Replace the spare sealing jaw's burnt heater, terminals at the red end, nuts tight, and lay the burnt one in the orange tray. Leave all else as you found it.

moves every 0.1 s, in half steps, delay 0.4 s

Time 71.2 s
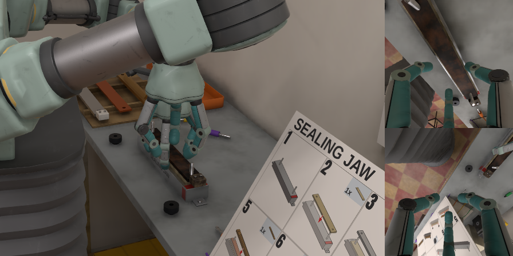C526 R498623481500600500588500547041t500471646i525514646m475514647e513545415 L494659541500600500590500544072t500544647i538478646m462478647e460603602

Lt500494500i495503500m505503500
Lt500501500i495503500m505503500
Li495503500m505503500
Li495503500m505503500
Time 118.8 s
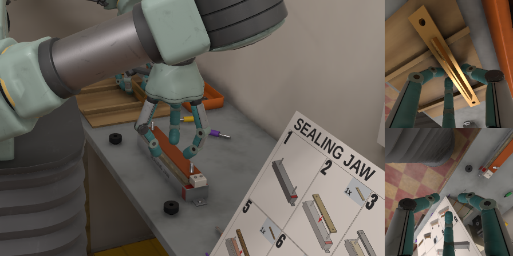C526 R498623481500600500588500547041t500471646i525514646m475514647e512545415 L467666640500600500590500543028t500536647i516491646m490494647e400590623

Li496503500
Li495503500
Li495504499
Li494504499
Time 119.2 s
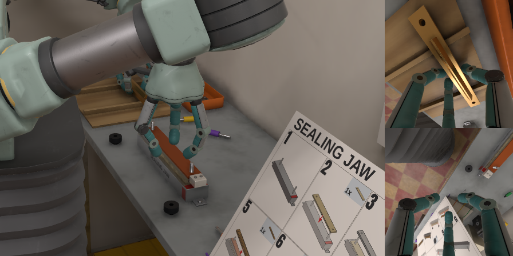C526 R498623481500600500588500547041t500471646i525514646m475514647e512545415 L467666640500600500590500543026t500536647i511493647m489493647e400590623

Lt500485495i482511487m517510489
Lt500470488i468520469m532519473
Lt500460479i463524453m538523458
hold
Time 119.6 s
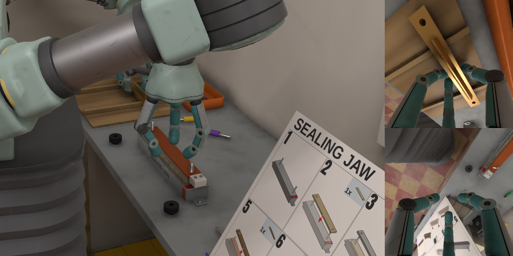C526 R498623481500600500588500547041t500471646i525514646m475514647e512545415 L466666640500600500590500543024t500536647i508494648m489493647e400590623

Li463524455m537522460
hold
L498492498m536522460
L498488498
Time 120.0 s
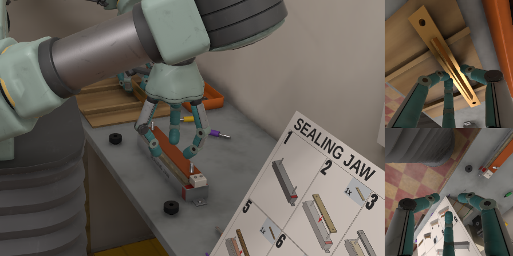C526 R498623481500600500588500547041t500471646i525514646m475514647e512545415 L467666640500600500590500543015t500533646i503496645m494496644e400590623

L498484498
L500480498
L500476496
L500474496
L498468496
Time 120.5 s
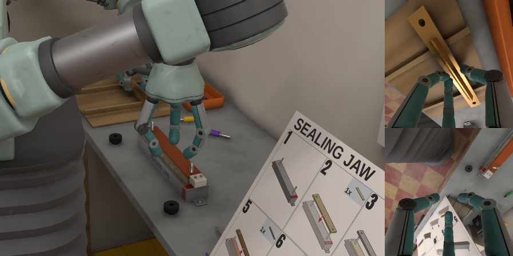C526 R498623481500600500588500547041t500471646i525514646m475514647e512545414 L467666640500600500590500543015t500533646i503496645m494496644e400590623

L498468496
L498472498
L500478498
L500482498
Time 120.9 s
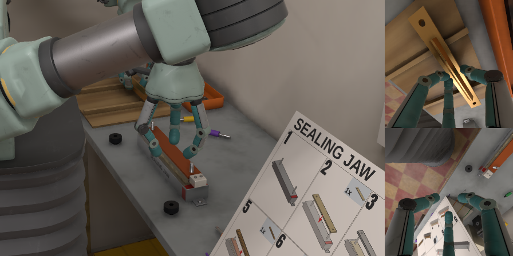C526 R498623481500600500588500547041t500471646i525514646m475514647e512545414 L467663640500600500590500543015t500533646i503496645m494496644e399590623

hold
hold
hold
hold
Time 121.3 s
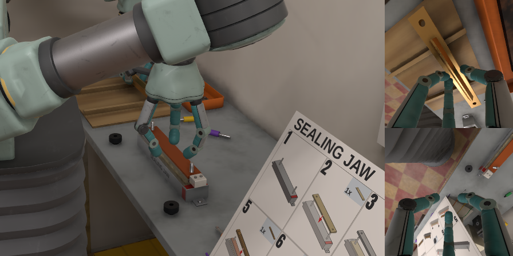C526 R498623481500600500588500547041t500471646i525514646m475514647e512545414 L467660640500600500590500543015t500533646i503496645m494496644e399589623

L496488484
L494480466
L492468432
L491456404
L494450376
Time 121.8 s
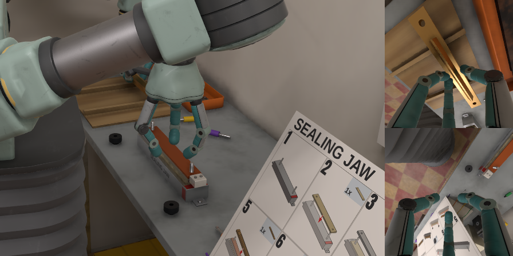C526 R498623481500600500588500547041t500471646i525514646m475514647e512545414 L467659640500600500590500543015t500533646i503496645m494496644e399589623

L500452361
L516462353e535496504
L530474352500500500500e563500505
L544484352500502500500e593504502
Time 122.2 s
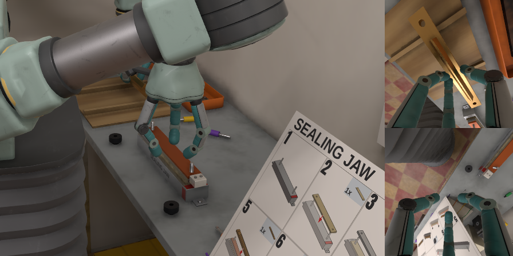C526 R498623481500600500588500547041t500471646i525514646m475514647e512545414 L466654629500600500590500543014t500533646i503496645m494496644e396588623

L552492353e612510497
L556494355
L556494355500500500500
L554494357
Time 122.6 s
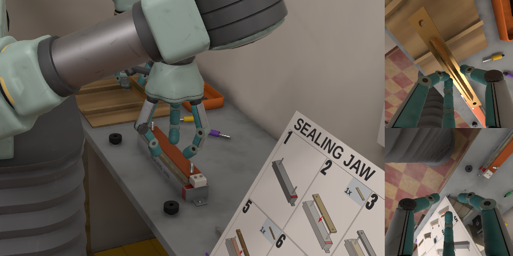C526 R498623481500600500588500547041t500471646i525514646m475514647e512544415 L469649604500600501590500543014t500533646i503496645m494496644e399587623

L553496359
L550498370
L547500382
L543502399
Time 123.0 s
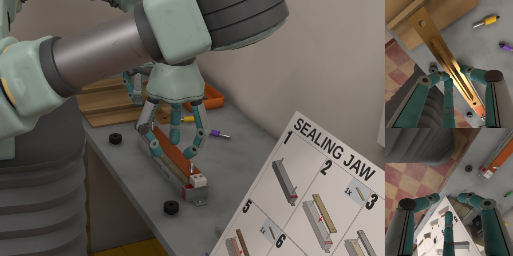C526 R498623481500600500588500547041t500471646i525514646m475514647e513545415 L479649578500600501591500542014t500533646i503496645m494496644e420589622

L537502415
L525502439
L517500458
hold
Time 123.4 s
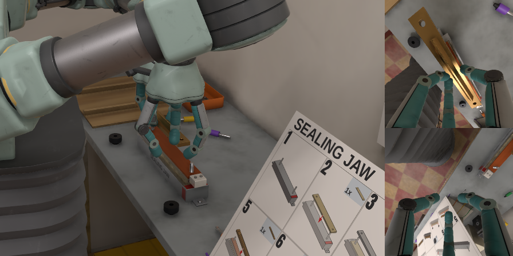C526 R498623481500600500588500547041t500471646i525514646m475514647e512544415 L488650556499600501591500542014t500533646i503496645m494496644e444593614

L503494490
hold
hold
L498498500
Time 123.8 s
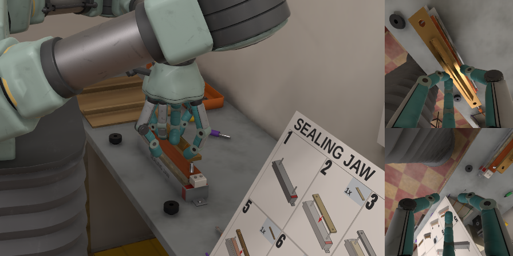C526 R498623481500600500588500547041t500471646i525514646m475514647e512544415 L492651546499600501591500542014t500533646i503496645m494496644e457595606

L496500500502502500500
L496500500
hold
L498496498
L498500498
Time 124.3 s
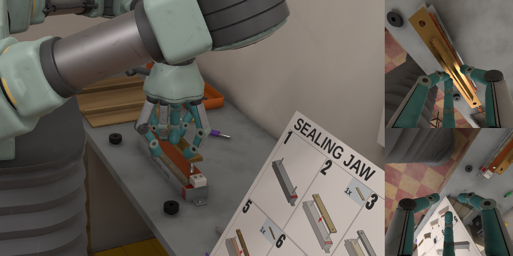C526 R498623481500600500588500547041t500471646i525514646m475514647e512544415 L493651545500600501591500542014t500533646i503496645m494496644e458595605

L498502498
L498504498
L498502498
L498502498
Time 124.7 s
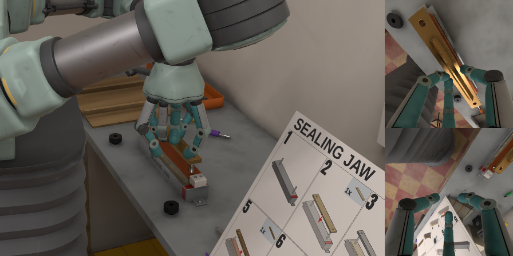C526 R498623481500600500588500547041t500471646i525514646m475514647e512544415 L492652546499600502591500542014t500533646i503496645m494496644e458596605

L498500498
hold
hold
hold
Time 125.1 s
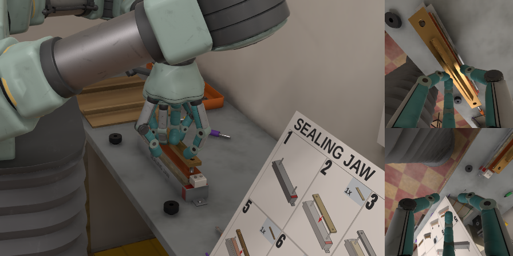C526 R498623481500600500588500547041t500471646i525514646m475514647e512544415 L492654546499600502591500542014t500533646i503496645m494496644e457597605

L498498498
L498502498
L498508498
L498508498
L498508498
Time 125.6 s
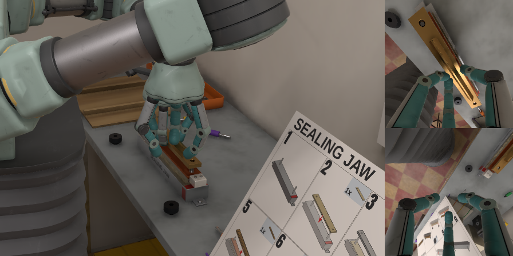C526 R498623481500600500588500547041t500471646i525514646m475514647e512544415 L492654546499600502591500542014t500533646i503496645m494496644e457597605

L498506496
hold
L498502496t500470486i470520468m530518472
Lt500489497i488508492m512507493
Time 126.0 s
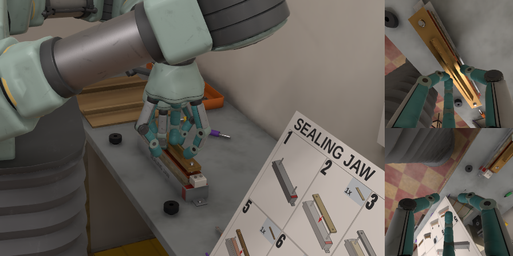C526 R498623481500600500588500547041t500471646i525514646m475514647e512544415 L492657546499600502591500542014t500533646i503496645m494496644e457598605

Lt500501500i501500500m499500500
Lt500502500i502499500m499499500
Lt500502500i503498500m498498500
Lt500502499i503498500m498498499
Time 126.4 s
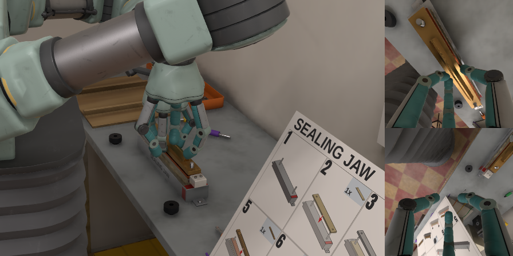C526 R498623481500600500588500547041t500471646i525514646m475514647e512544415 L492658546499600502591500542015t500533646i503496645m494496644e457599605

Lt500512500i519490501m482490501
Lt500520500i536481500m473485502
Lt500515501i530485501m475486502
Lt500505500i518491500
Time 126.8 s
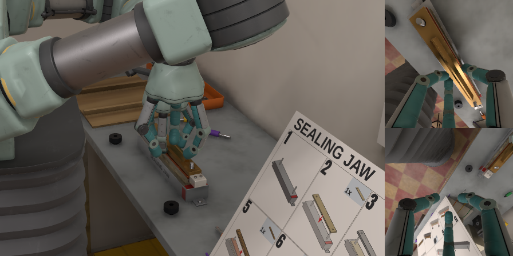C526 R498623481500600500588500547041t500471646i525514646m475514647e512544415 L492658545500600502591500542021t500537646i505494645m491494645e457599605

Lt500497500i505498500
Lt500494500i501500500
Lt500493500
Lt500493500m499500500
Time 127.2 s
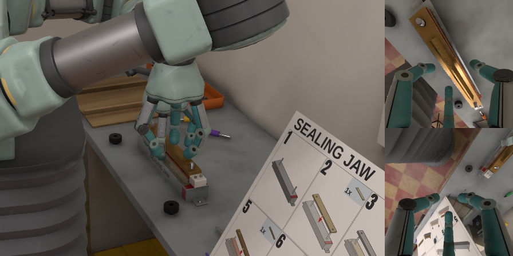C526 R498623481500600500588500547041t500471646i525514646m475514647e512544415 L492658546500600502591500542074t500554646i535479647m466480647e457599605

hold
hold
L500484500
L498468500
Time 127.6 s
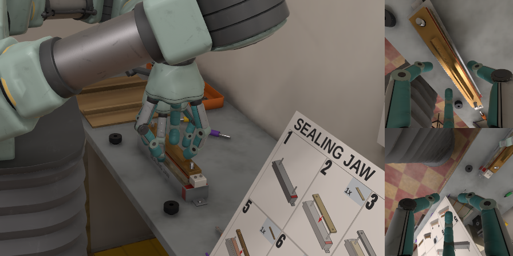C526 R498623481500600500588500547041t500471646i525514646m475514647e512544415 L492658546500600502591500542074t500548646i538478646m463478646e457599605

L498448500498498498500
L494438501498492498500
R498502502 L487446508498476498500
R497506508 L478464517498458500500t500496500i497502500m503502500
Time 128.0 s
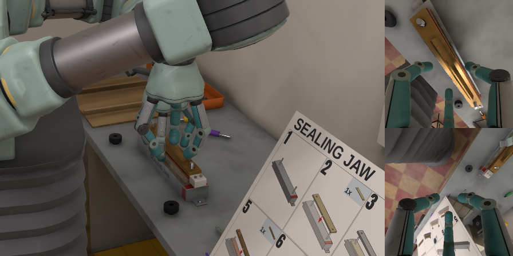C526 R498623481500600500588500547041t500471646i525514646m475514647e512544415 L492657546500600502591500542072t500544646i538478646m462478646e457599605

R498516516 L469484528498436500500t500488500i490506500m510506500
R497524527 L462492535500418500500t500488500i490506500m510506500
R498536538 L454496541500402500500t500489500i490506500m510505500
R498546551 L449496544500392500500t500490497i488507496m513507496
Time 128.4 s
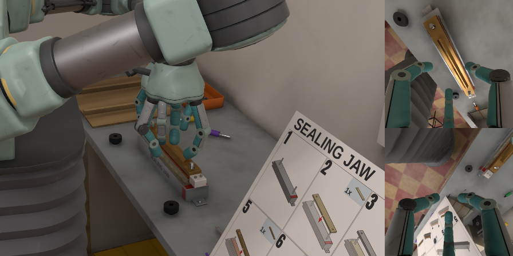C526 R498624481500600500588500547041t500471646i525514646m475514647e513544415 L491648547501600500587499549072t500544646i538478646m462478646e456594606

R497556559 L447498546500388500500t500498500i498501500m502501500
R497562565 L447496546500386500500t500491497i489506496m511506496
R497562563 L447496546500386502500t500482493i478513489m521512489
R497560561 L447496546500386502500t500502502i503499502m497498502
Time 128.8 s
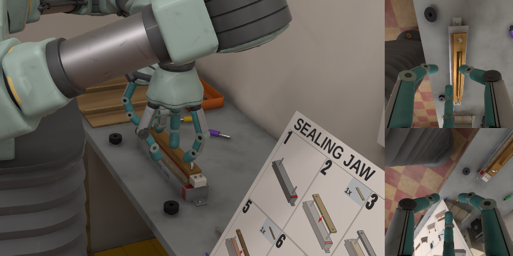C526 R498629486500600500588500547041t500471646i525514646m475514647e514547420 L485647553501600500552500585046t500531646i527484646m473484646e449596611

R498558551 L449496544500390502500t500509504
R499560540 L452498542500398500500
R499558526 L458506537500412500500
R498554516 L464518534500426500500i502498500m498499500
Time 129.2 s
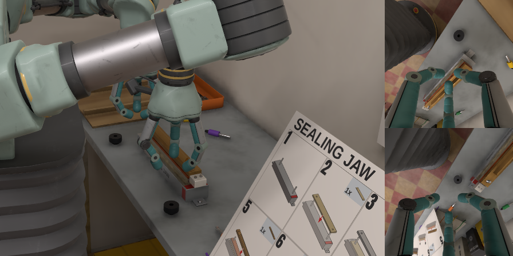C526 R498640498500600500588500547041t500471646i525514646m475514647e517554434 L476646562500600500486500599011t500516641i510494640m489494640e436600616

R497544506 L469538532500448500500
R498536502 L475552529500468500500
R498524498 L482550520502486500500
R500516498 L489536513502494500500
